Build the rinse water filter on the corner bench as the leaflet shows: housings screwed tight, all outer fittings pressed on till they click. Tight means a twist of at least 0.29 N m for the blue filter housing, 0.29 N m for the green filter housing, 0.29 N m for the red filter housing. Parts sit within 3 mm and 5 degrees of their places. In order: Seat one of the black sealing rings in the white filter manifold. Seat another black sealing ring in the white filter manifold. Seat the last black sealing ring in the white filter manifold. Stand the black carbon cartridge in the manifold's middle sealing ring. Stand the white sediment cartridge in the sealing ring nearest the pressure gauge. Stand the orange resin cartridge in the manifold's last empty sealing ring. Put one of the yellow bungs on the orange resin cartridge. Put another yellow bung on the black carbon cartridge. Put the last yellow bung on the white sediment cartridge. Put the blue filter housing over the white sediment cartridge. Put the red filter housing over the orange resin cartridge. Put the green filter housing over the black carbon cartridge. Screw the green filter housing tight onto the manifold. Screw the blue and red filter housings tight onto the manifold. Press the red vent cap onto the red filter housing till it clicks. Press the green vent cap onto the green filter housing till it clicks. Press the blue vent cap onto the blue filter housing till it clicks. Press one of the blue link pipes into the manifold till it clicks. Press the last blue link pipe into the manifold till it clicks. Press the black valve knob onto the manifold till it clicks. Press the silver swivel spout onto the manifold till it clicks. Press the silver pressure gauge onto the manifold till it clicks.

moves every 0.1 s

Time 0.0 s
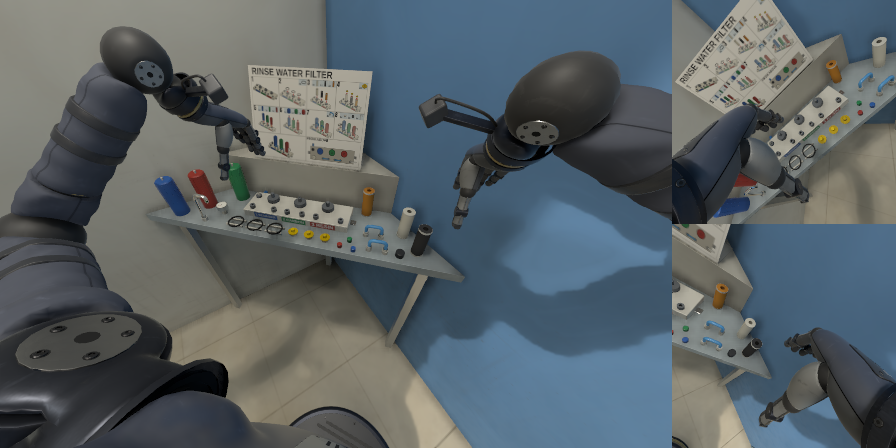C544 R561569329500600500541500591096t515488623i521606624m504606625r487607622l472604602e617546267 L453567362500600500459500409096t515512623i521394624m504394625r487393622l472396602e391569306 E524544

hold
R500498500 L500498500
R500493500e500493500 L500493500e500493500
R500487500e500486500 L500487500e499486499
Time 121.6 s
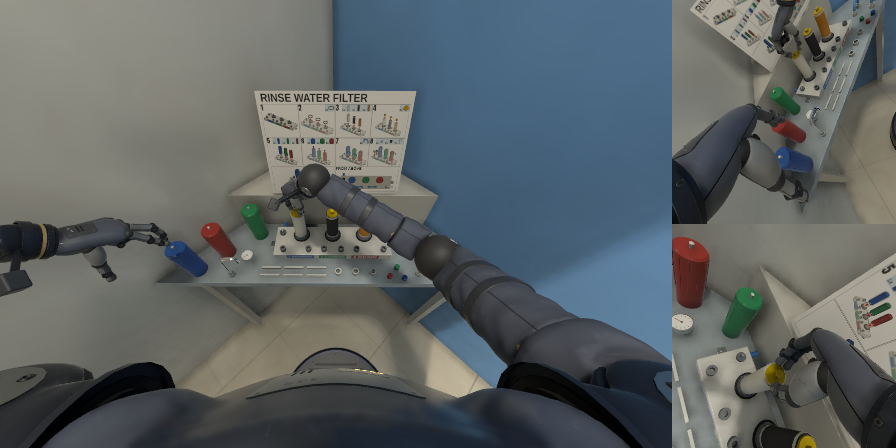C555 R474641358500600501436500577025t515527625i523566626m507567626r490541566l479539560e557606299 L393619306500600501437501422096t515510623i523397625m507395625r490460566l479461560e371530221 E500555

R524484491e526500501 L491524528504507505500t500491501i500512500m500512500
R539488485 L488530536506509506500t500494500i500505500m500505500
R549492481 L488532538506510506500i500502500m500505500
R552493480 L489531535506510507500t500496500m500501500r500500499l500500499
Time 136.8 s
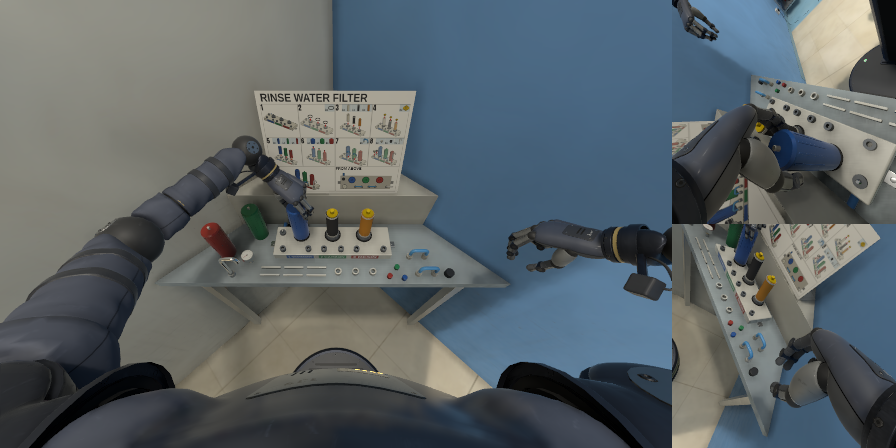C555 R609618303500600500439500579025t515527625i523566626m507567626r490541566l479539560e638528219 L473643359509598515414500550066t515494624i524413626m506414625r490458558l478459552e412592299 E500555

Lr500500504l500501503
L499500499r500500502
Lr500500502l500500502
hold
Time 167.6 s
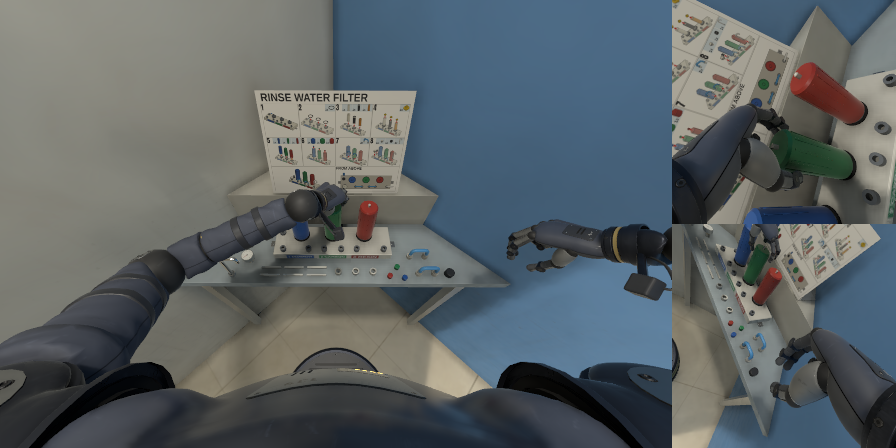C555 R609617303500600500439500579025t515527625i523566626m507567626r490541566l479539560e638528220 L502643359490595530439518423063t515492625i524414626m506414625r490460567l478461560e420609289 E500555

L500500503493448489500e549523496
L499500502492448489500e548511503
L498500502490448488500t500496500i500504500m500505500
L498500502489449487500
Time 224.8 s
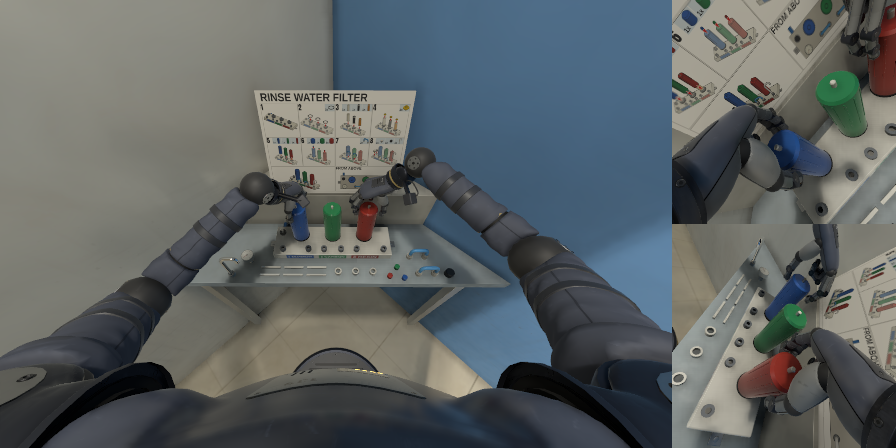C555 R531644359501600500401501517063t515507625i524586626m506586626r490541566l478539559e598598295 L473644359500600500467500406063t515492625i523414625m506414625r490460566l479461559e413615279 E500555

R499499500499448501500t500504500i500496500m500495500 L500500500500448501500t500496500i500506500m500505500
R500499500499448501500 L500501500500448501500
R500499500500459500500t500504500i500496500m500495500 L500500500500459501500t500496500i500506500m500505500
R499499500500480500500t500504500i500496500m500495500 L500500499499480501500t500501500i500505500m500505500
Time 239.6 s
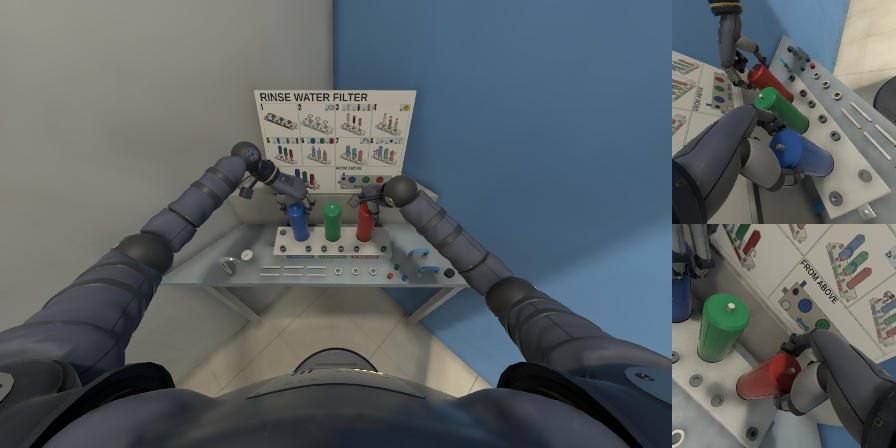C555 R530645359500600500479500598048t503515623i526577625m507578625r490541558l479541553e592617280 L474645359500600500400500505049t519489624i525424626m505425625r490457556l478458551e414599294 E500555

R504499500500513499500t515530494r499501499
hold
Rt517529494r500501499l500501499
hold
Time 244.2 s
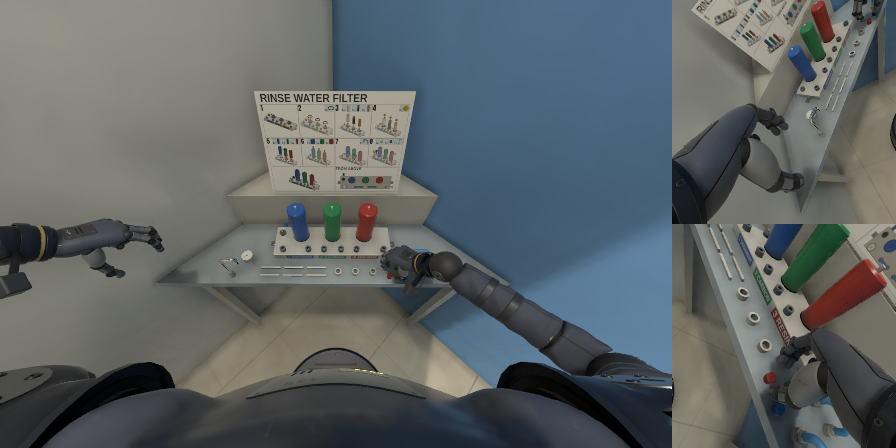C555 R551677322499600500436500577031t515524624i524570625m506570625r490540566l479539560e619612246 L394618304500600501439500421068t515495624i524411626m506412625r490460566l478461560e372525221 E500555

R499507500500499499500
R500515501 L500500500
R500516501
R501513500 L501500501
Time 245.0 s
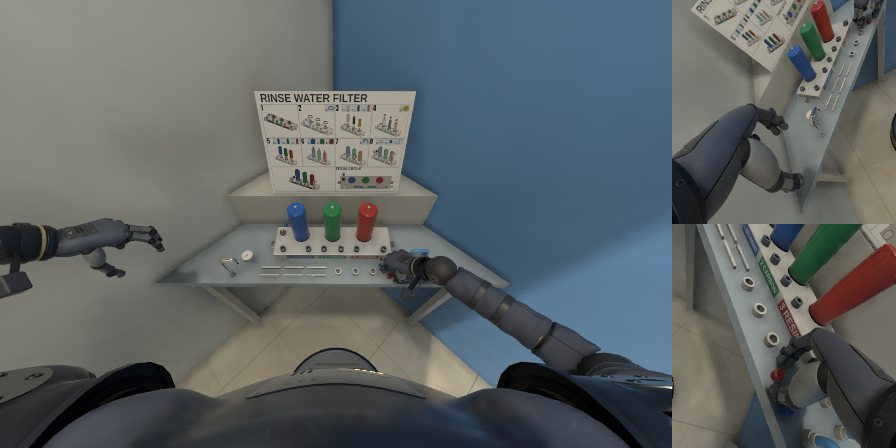C555 R551684322500600500436500577031t515524624i524570625m506570625r490540566l479539560e617614246 L394618304500600501438500421068t515495624i524411626m506412625r490460566l478461560e372525221 E500555

Ri500495500m500495500
Rt500505500i500495500m500495500
Rt500505500i500495500m500495500
Ri500495500m500495500
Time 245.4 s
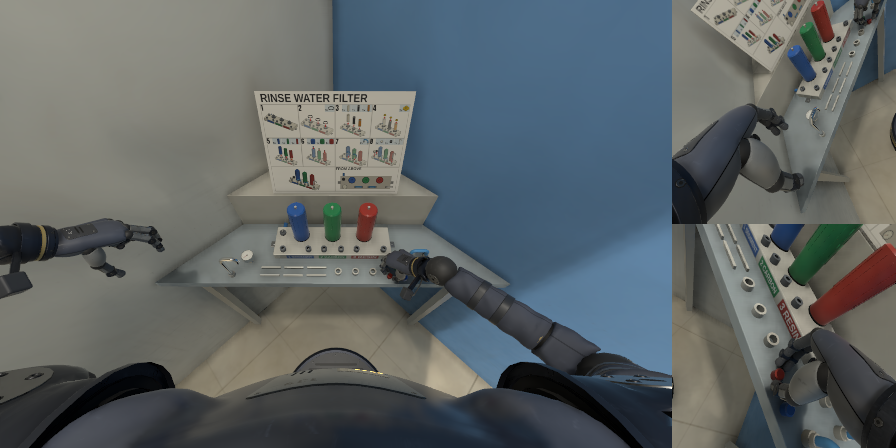C555 R551684322500600500436500577019t516530624i524564626m506564625r490540566l479539560e617614246 L394618304500600501438500421068t515495624i524411626m506412625r490460566l478461560e372525221 E500555

Rt499504500i500495500m500495500
Rt499504500i500494500m500495500
Rt499500500i500499500m500495500
Rt500502499i500498499m500499499
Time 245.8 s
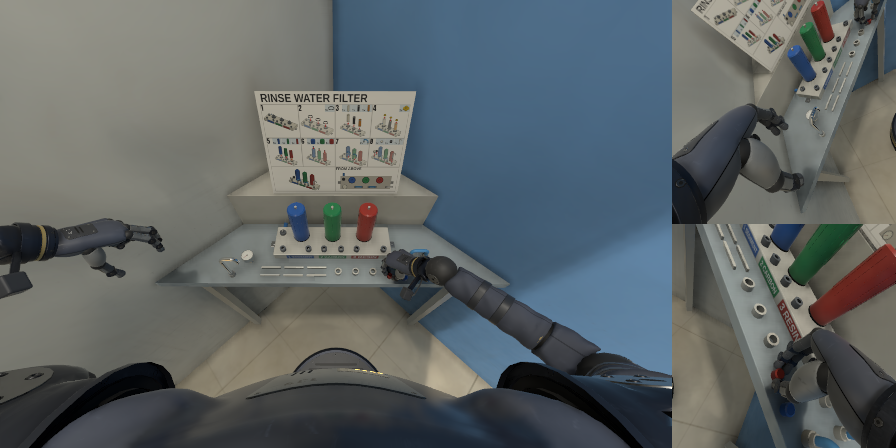C555 R551684322500600500436500577012t515532625i524560626m506559626r490540566l479539560e617614246 L394618304500600501438500421068t515495624i524411626m506412625r490460566l478461560e372525221 E500555

Rt501507498i499497499m500499499r500500499l500500499
Rt502512496i499495498m500498498r500500497l500500497
Rt501509498i499496499
R500499500r500500497l501500497
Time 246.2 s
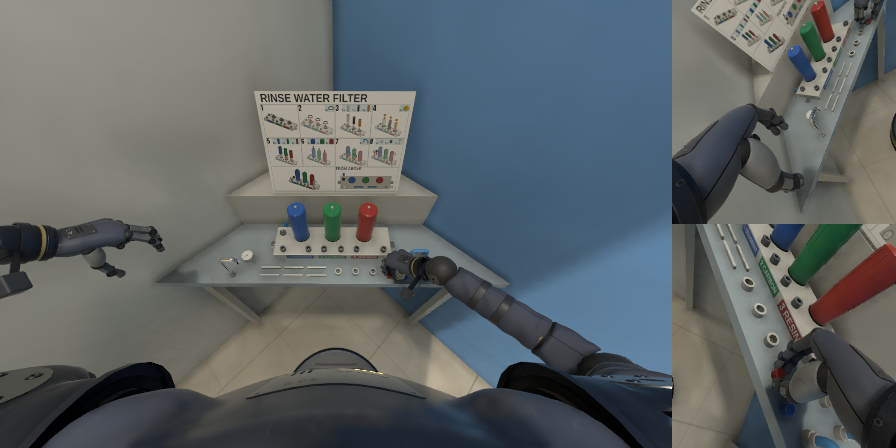C555 R551684322500600500436500577011t515534624i524560626m506559625r490540564l478540557e617614246 L394618304500600501438500421068t515495624i524411626m506412625r490460566l478461560e372525221 E500555

R500495500i499495499r500500497l501501498
R500490500m500497499r500500497l501501498
R500489500i499495498r500500497l500500498
R500490500t501508498r500500497l500500498
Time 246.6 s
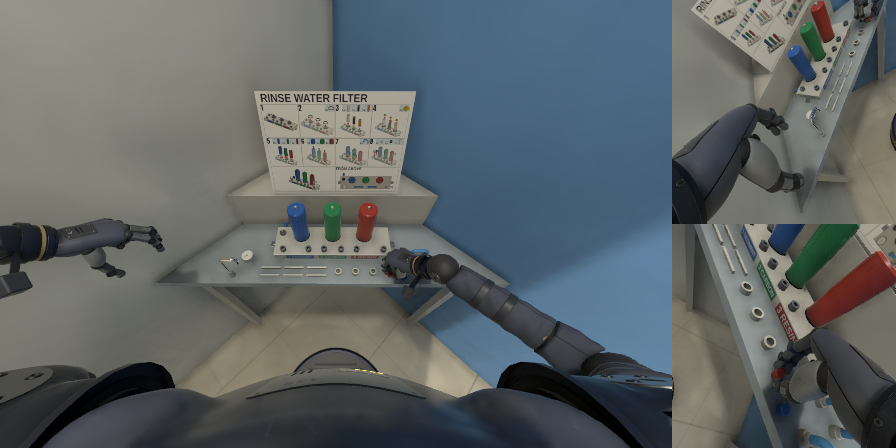C555 R551681322500600500436500577011t515533624i524559626m506559625r490540561l479540555e618613246 L394618304500600501438500421068t515495624i524411626m506412625r490460566l478461560e372525221 E500555

R500493500l500500498
Rm500496499r500501498l500501498
Rt501509498l500501498
Rt501509497r500501498
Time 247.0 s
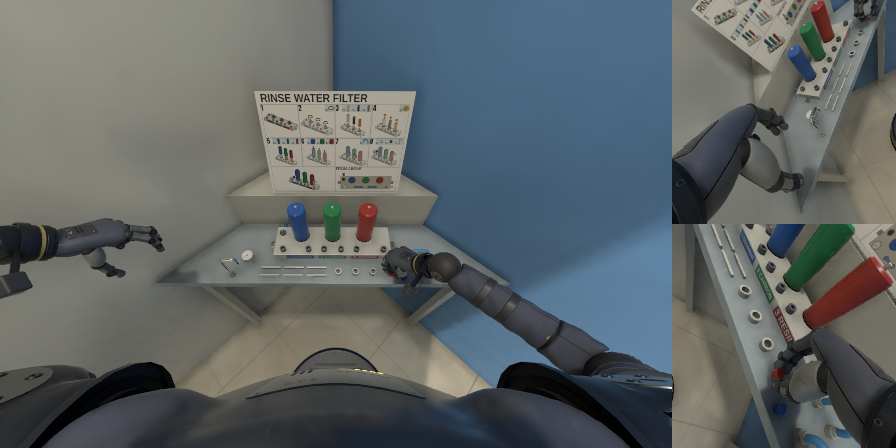C555 R551679322500600500436500577011t515533625i524559625m506559625r490541558l479541552e619612246 L394618304500600501438500421068t515495624i524411626m506412625r490460566l478461560e372525221 E500555

R500499500r499501499l500501499
R500491500t502510497i499494498r499501499
R500480500m500496498r499501499
R500467500r500501499
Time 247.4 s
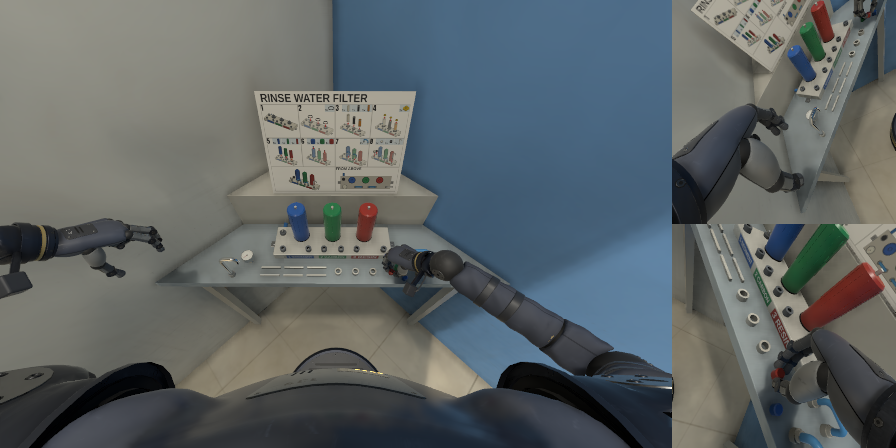C555 R551674322500600500436500577011t515534624i524559625m506559625r490542557l478542551e620611246 L394618304500600501438500421068t515495624i524411626m506412625r490460566l478461560e372525221 E500555

R500457500t501510497r500502499
R500450500
R500447500500500500500
R500447500
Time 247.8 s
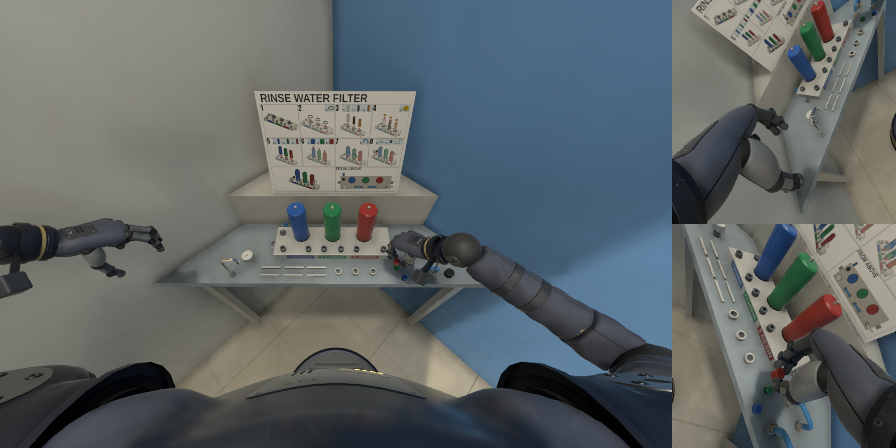C555 R551653322500600500436500577011t515533624i524559625m507559625r490543556l478542551e625604249 L394618304500600501438500421068t515495624i524411626m506412625r490460566l478461560e372525221 E500555

R499448501
R495450508
R491457518
R483473532
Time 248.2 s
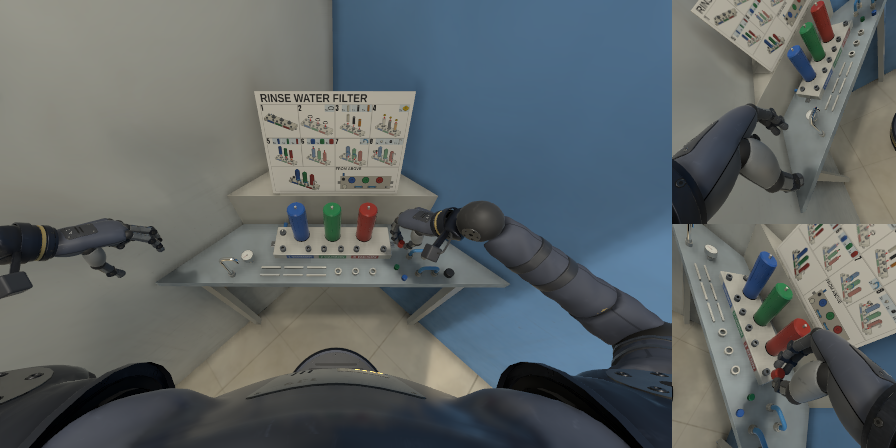C555 R549634324500600501436500577011t515533624i524559625m507559625r490543556l478542551e626600259 L394618304500600501438500421068t515495624i524411626m506412625r490460566l478461560e372525221 E500555

R477490543
R474498548
R474499548
R475500545
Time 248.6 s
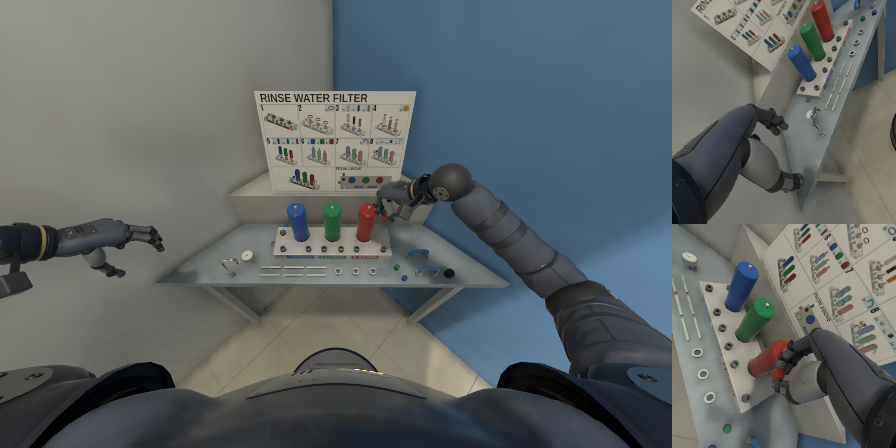C555 R540629343500600499436501576011t515533624i524559625m507559625r490543556l478542551e611605277 L394618304500600501438500421068t515495624i524411626m506412625r490460566l478461560e372525221 E500555

R479502540
R485506528
R492510515
R497508506
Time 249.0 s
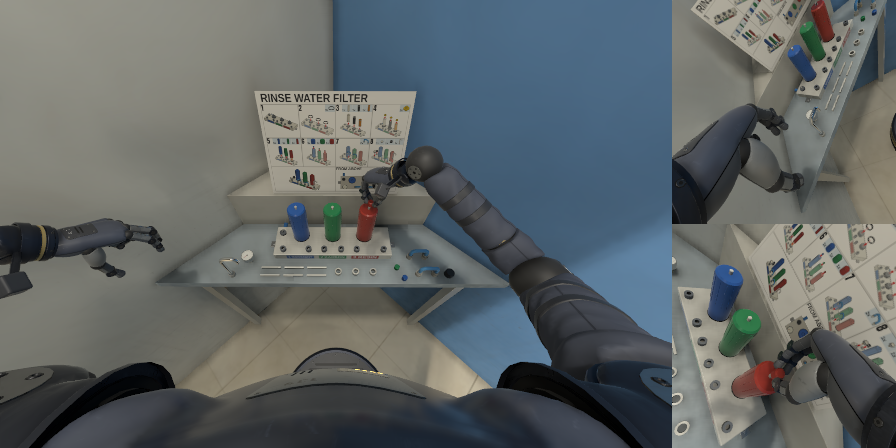C555 R531631358501600499435501576011t515533624i524559625m507559625r490543556l478542551e601606286 L394618304500600501438500421068t515495624i524411626m506412625r490460566l478461560e373525221 E500555

hold
hold
R501500500
hold
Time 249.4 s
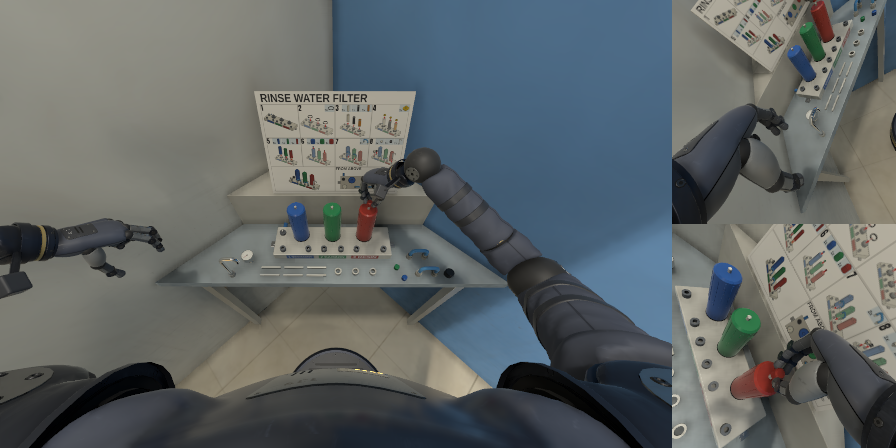C555 R531632359500600500436500576011t515533624i524559625m507559625r490543556l478542551e600606286 L394618304500600501438500421068t515495624i524411626m506412625r490460566l478461560e372525221 E500555

hold
hold
R501500500
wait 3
R499502500
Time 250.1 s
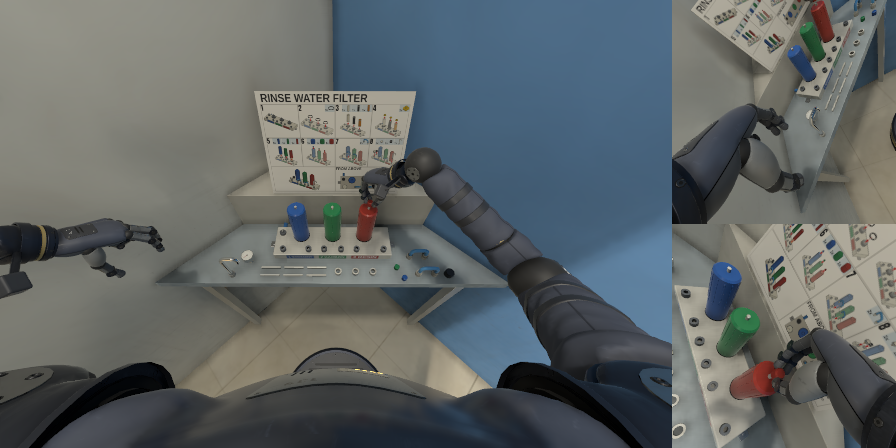C555 R531632359500600500436500577011t515533624i524559625m507559625r490543556l478542551e600606286 L394618304500600501438500421068t515495624i524411626m506412625r490460566l478461560e372525221 E500555

R499505500
R500506500
R500505500
R500505500
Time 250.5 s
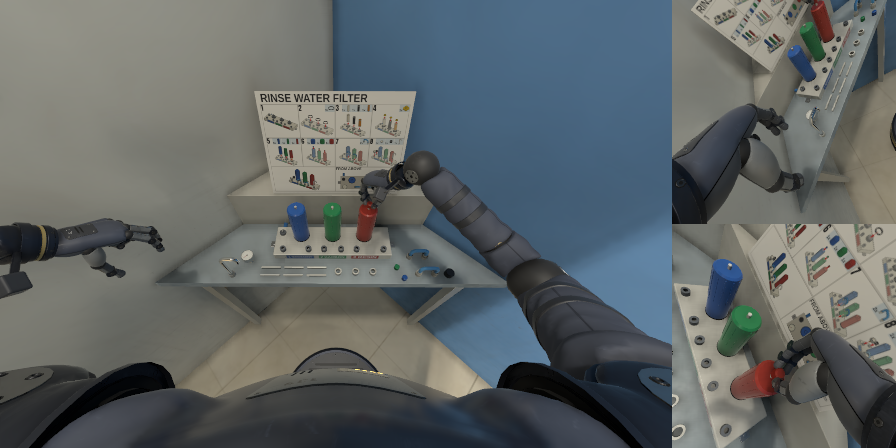C555 R531634359500600500436500577011t515533624i524559625m507559625r490543556l478542551e600607286 L394618304500600501438500421068t515495624i524411626m506412625r490460566l478461560e372525221 E500555

R500505500
hold
hold
hold
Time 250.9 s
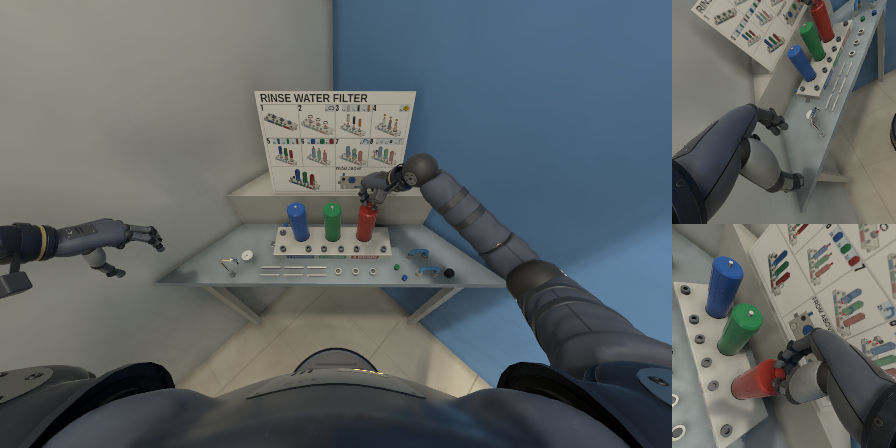C555 R531636359500600500436500577011t515533624i524559625m507559625r490543556l478542551e600607285 L394618304500600501438500421068t515495624i524411626m506412625r490460566l478461560e372525221 E500555

R500501500t502519494i498490497m499491496r500499501
R500502500t504531486i497484494m499485492l501499501
R500502500t505537481i496481492m499483490
R500503500t505537481i496480491m498482490
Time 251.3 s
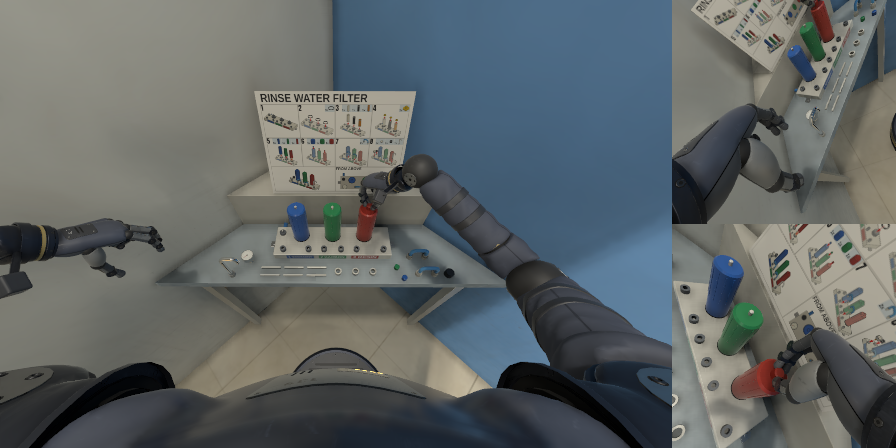C555 R531636359500600500436500577009t515535624i523559625m511559625r490542557l479541552e600607285 L394618304500600501438500421068t515495624i524411626m506412625r490460566l478461560e372525221 E500555

R500505500500500501500r500501499l500501499
R500507499t506537481m494480489
R500511499i496481492
R500513499
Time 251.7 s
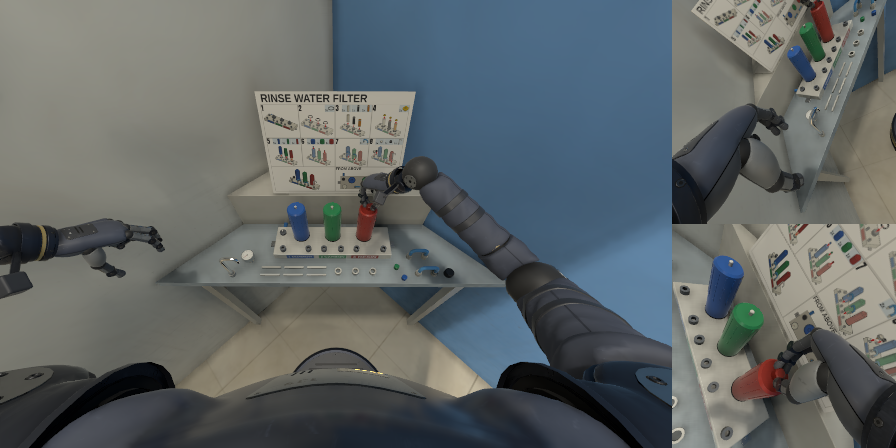C555 R531637360499600501436498577009t513534624i523558625m508558625r490543556l478542551e600608285 L394618304500600501438501421068t515495624i524411626m506412625r490460566l478461560e372526222 E500555

R500512500
hold
R501512500t509538480m497481490
Rt507538481m497483492
hold
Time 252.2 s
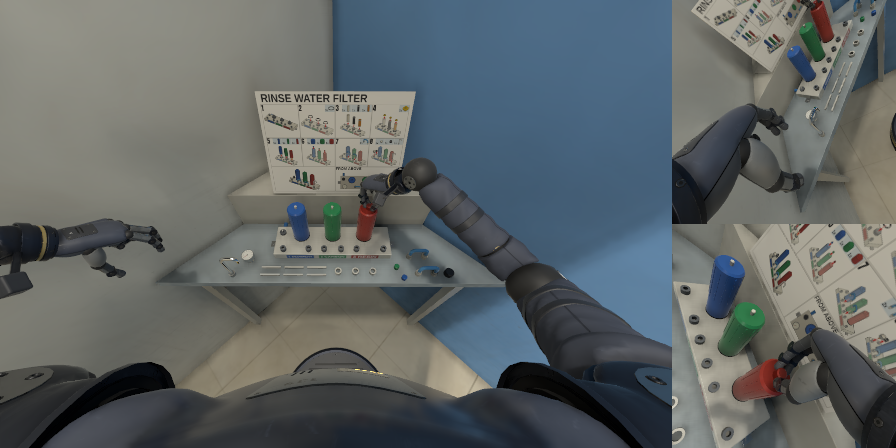C555 R531638359499600501436498577007t514535624i522558625m505557624r490543556l478542551e600608285 L394618304500600501438501421068t515495624i524411626m506412625r490460566l478461560e372526222 E500555

L500500502
R501509501
R501506501
R501503501
R501499501
